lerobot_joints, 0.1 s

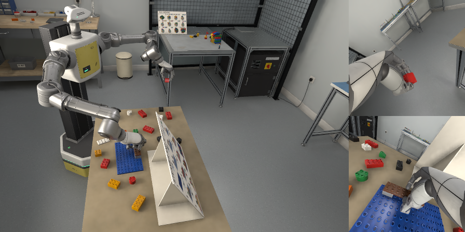R joints 67 69 -71 67 125 -48 -31, 742 -437 30, -4 22 -98, 84 53 9, 13, tips 16 31 121, 20 72 123, 7 48 68, -11 47 60. L joints 68 67 -69 127 49 -90 99, 624 254 98, 0 0 -100, -92 -39 0, 25, tips 15 -29 134, 25 -71 135, 7 -71 135, -11 -47 60. Torso joints 602. Base. Camera 1192 -1178 884, -26 76 -59, 93 37 7
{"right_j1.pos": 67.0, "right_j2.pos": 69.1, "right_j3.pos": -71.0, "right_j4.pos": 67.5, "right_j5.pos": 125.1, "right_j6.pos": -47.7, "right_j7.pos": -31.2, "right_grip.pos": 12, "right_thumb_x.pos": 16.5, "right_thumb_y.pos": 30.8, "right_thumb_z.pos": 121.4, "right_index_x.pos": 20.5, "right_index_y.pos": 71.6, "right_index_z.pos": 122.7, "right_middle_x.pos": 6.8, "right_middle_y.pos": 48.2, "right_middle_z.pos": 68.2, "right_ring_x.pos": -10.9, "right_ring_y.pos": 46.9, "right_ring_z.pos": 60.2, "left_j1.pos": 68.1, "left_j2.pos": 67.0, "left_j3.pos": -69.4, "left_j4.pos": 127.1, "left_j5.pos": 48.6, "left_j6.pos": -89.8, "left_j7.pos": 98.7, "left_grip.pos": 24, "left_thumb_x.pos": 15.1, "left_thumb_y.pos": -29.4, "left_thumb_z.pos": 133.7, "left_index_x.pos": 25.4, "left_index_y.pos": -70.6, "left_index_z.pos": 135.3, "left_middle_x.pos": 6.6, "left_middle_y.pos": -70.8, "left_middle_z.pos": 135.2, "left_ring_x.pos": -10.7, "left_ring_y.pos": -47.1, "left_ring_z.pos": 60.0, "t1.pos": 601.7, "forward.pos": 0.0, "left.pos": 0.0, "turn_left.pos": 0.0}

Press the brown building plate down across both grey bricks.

{"right_j1.pos": 66.5, "right_j2.pos": 68.2, "right_j3.pos": -71.4, "right_j4.pos": 66.6, "right_j5.pos": 124.8, "right_j6.pos": -47.7, "right_j7.pos": -31.6, "right_grip.pos": 0, "right_thumb_x.pos": 18.6, "right_thumb_y.pos": 53.4, "right_thumb_z.pos": 113.8, "right_index_x.pos": 22.1, "right_index_y.pos": 50.3, "right_index_z.pos": 113.1, "right_middle_x.pos": 6.8, "right_middle_y.pos": 48.2, "right_middle_z.pos": 68.7, "right_ring_x.pos": -10.9, "right_ring_y.pos": 47.0, "right_ring_z.pos": 60.1, "left_j1.pos": 68.2, "left_j2.pos": 66.8, "left_j3.pos": -69.4, "left_j4.pos": 126.9, "left_j5.pos": 48.7, "left_j6.pos": -89.9, "left_j7.pos": 98.6, "left_grip.pos": 10, "left_thumb_x.pos": 10.1, "left_thumb_y.pos": -69.4, "left_thumb_z.pos": 115.7, "left_index_x.pos": 23.0, "left_index_y.pos": -47.9, "left_index_z.pos": 127.1, "left_middle_x.pos": 6.0, "left_middle_y.pos": -51.3, "left_middle_z.pos": 126.6, "left_ring_x.pos": -10.7, "left_ring_y.pos": -46.4, "left_ring_z.pos": 60.3, "t1.pos": 600.8, "forward.pos": -0.1, "left.pos": -0.2, "turn_left.pos": 0.0}
